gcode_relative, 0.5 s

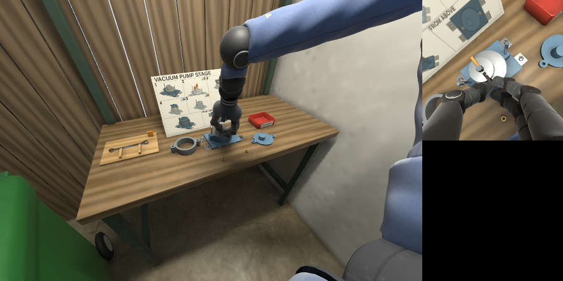R 656 -200 85, 33 -6 -94, -54 -83 -14, 0, tips 0 -11 176, 15 9 178, -15 5 176. Base. Head -13 39. Camera 139 -24 474, 76 -17 -63, -22 -98 0

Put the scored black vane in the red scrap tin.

G91 G1 X-5.0 Y-1.1 Z25.3
